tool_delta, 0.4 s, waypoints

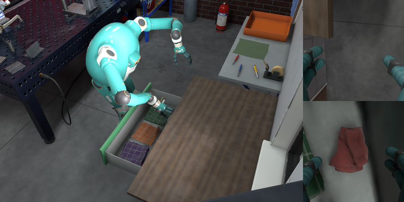R 85 1419 1284, 68 73 -12, 60 -64 -48, 106, tips 0 -62 146, 12 60 147, -12 61 147. L 192 1216 1649, 25 95 -19, -87 31 39, 99, tips 0 58 146, 12 -58 147, -12 -57 147. Base. Camera 2078, -3 70 71, 100 4 0

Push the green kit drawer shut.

R494492458495497493491t500505500i500496500m500497500 L500500500500500500501t500500500i500500500m500500500 B500500500
